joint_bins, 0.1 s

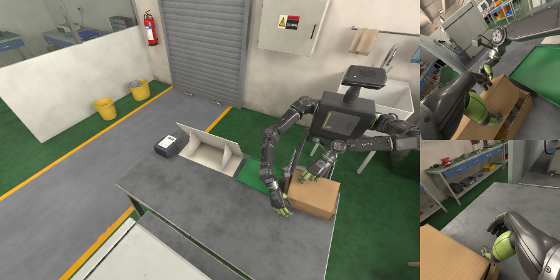R joints 68 26 -59 47 102 -57 7, 658 -122 854, -24 67 -70, 97 24 -10, 36, tips 15 22 124, 21 73 125, 4 73 125, -12 73 121, -27 75 109. L joints 117 9 -116 101 63 -45 87, 501 -95 944, 11 -14 -98, -89 42 -15, 67, tips 16 -5 124, 24 -88 125, 6 -85 125, -10 -40 61, -21 -40 56. Torso joints 338. Base. Camera 1277 -226 1825, -63 -37 -69, -48 88 -3

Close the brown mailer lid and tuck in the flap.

128 128 128 128 128 128 128 97 128 128 128 128 128 128 128 128 128 128 128 128 128 128 128 128 128 128 129 126 128 130 174 128 129 128 128 127 129 128 128 128 128 128 128 128 128 128 128 128 128 128
